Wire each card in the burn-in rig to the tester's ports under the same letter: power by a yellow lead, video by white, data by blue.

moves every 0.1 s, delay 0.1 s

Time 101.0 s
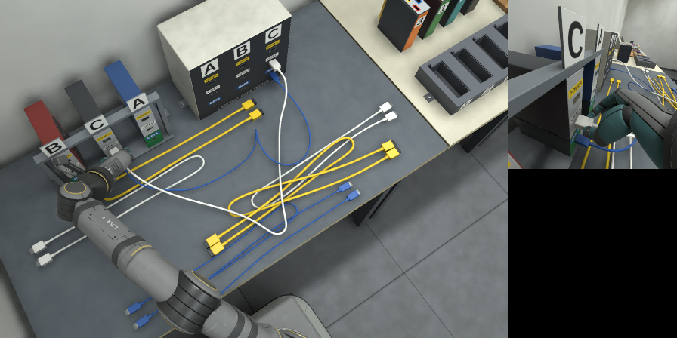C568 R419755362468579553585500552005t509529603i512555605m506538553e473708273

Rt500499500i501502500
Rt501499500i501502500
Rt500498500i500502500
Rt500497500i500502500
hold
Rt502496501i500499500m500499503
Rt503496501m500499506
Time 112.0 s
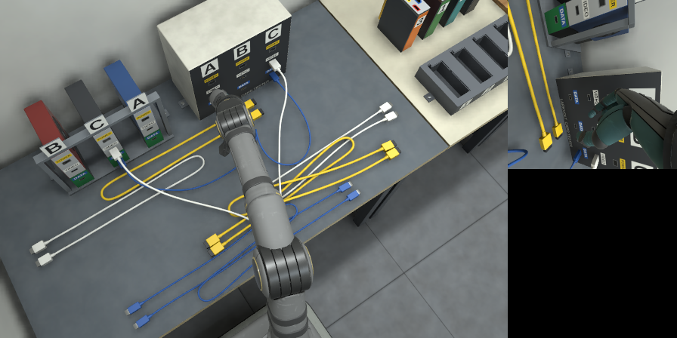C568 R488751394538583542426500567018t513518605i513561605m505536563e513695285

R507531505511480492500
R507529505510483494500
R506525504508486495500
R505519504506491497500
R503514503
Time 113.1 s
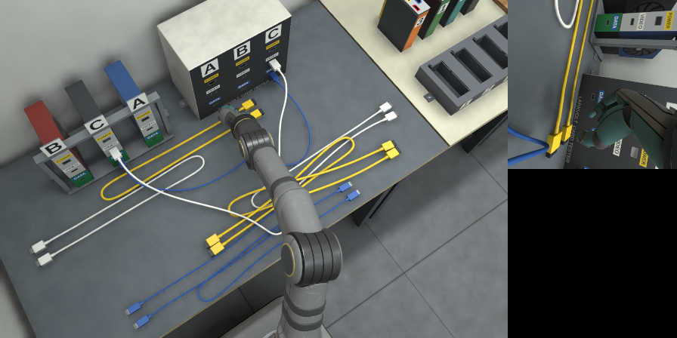C568 R491766397531569566409500542018t513518605i513561605m505536563e525699290

R496511505500499500500
R494514506t500504499i500497499
R493517507t501510498i501491498m500500498
R494518508t500502499i500497499m501500500
R498518511t500507498i500492498m500500498
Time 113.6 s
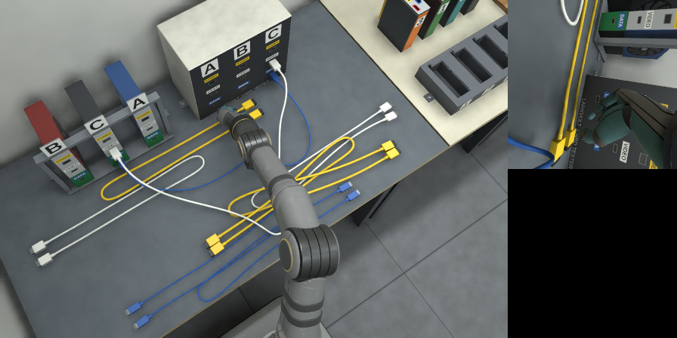C568 R489770399530569566409500541008t513525604i513555605m505536562e524701293

R501518513t500508498i501492498m500500498
R504515512500501500500t500505499i500495499m500500499
R505512509500503500500t500496501i500504501m500500501
R505508503499508501500t499488502i498511502
R505505498498513501500t499490502i498510502m500500502
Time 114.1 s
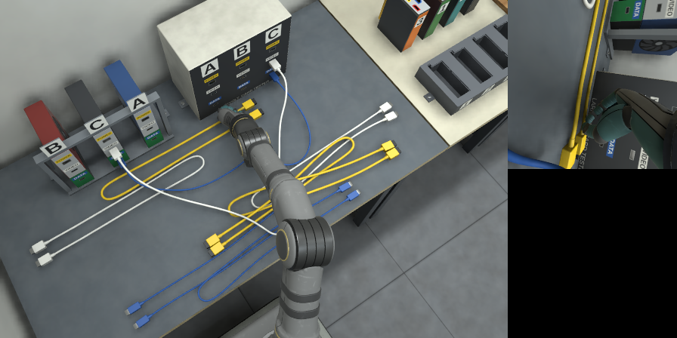C568 R490777403531569566409500542000t513532602i514547603m505536560e523706298

R506503495497517502500t500491501i499513502
R506503494496519502500i499513502
R506503494496521503500i499512502
R506503495496523503500i500510502
R506503496496524503500
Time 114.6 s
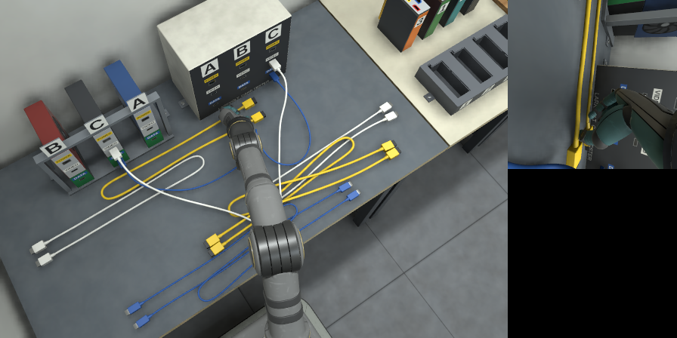C568 R492777401541572556420499560015t513520604i512560605m505536562e508703294

R506502497496525503500i501504501
R506502499496522502500i502501500
R505502500497518501500t500505499i502491499
R503502501t501512498i503482497m500500498
R502502502t501518495i503475494m500500497
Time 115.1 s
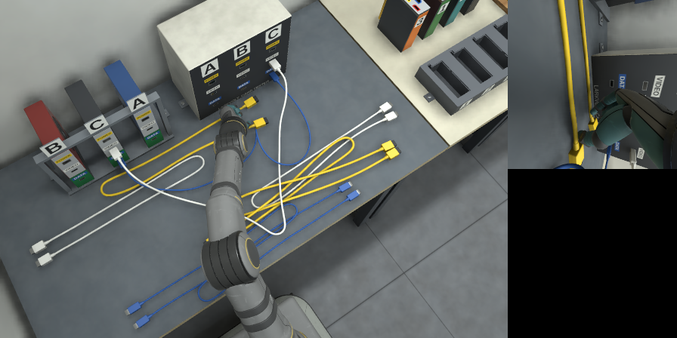C568 R493777399552576539441499581020t513520604i512568606m505536562e489707290

R501502501t501515496i503478495
Rt499490502i500503501m500500502
R501502500499501500500i499512504m500500502
Ri499516504
Ri499514502m500501501
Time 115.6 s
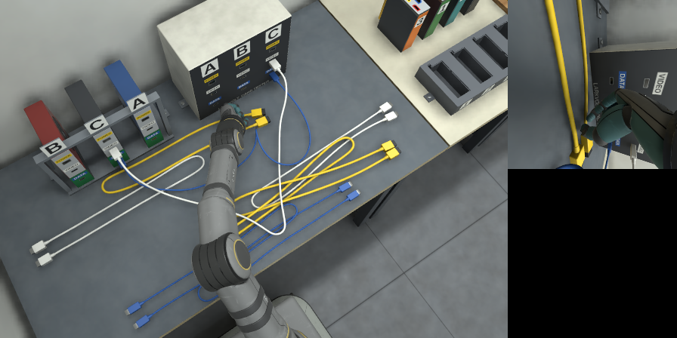C568 R494777399554576536445499583005t513526603i513552604m505536562e486709290

Ri499512501
Ri500510501
hold
hold
Ri501503501
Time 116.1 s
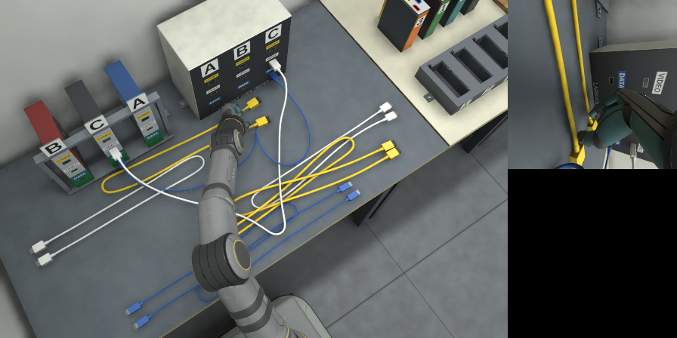C568 R494777399554576536445499584018t512519604i512563606m505537563e486709290

hold
R500502500t500499500
R500499501499499500500i501502500
R501497501499497499500
R501495503500492499500i501501500
R503494504501487498500i500499500
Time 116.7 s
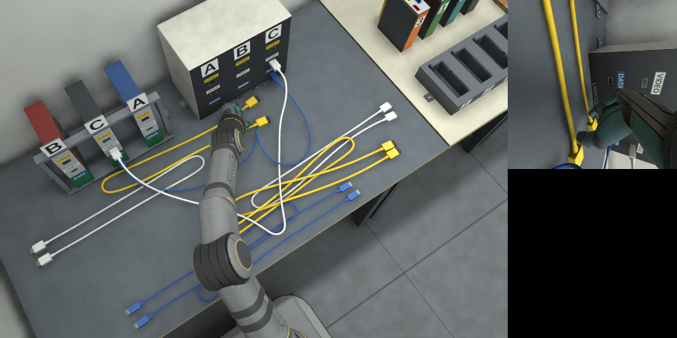C568 R494777400553576536444500583020t512518604i513564606m505537563e487709290

R504494505502482498500i500498499
R504495506502479498500i500498499
R504496507502478498500i500497499
R504495507503478498500
R503495507503481498500
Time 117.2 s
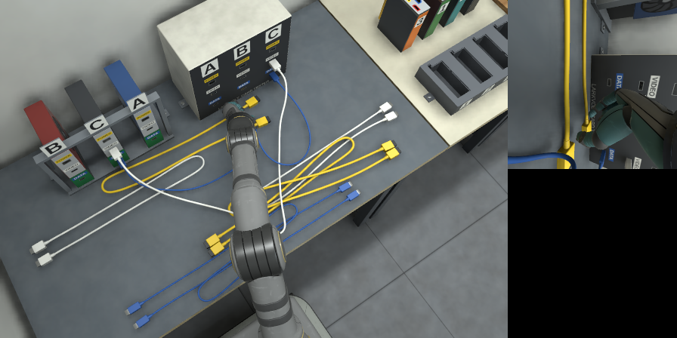C568 R495775402545574550425501566018t512518604i513561605m505537563e502704293

R502494505502485498500
R501495503501490499500
hold
hold
hold
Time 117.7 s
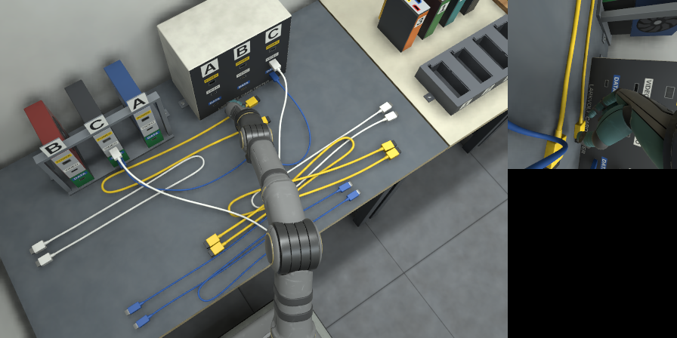C568 R495773404537572559415501553018t512518604i513560605m505537563e518703296

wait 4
R499501500
hold
hold
hold
Rt501498500i500501500
R502501502501497500500i500502500
